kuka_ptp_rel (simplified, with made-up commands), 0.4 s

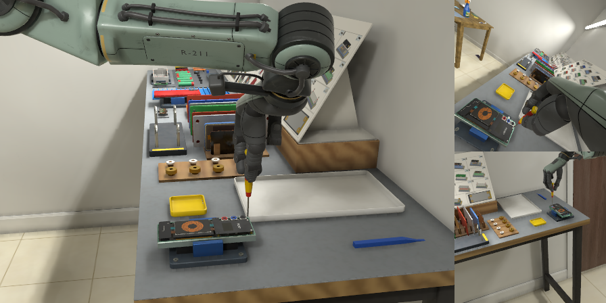R joints 35 42 44 42 -97 -99, 636 -220 141, -1 11 -99, 40 91 10, 1, tips 21 45 149, 31 67 150, 8 63 150, -14 51 70. Torso joints 824. Base. Camera 245 -787 425, 49 80 -35, 85 -52 0

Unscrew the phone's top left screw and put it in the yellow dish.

PTP_REL {A1 0.95, A2 -10.10, A3 18.77, A4 0.78, A5 5.40, A6 18.85}
GRIP(0.0)
SET_thumb({thumb_x 0.0, thumb_y 0.9, thumb_z -0.9})
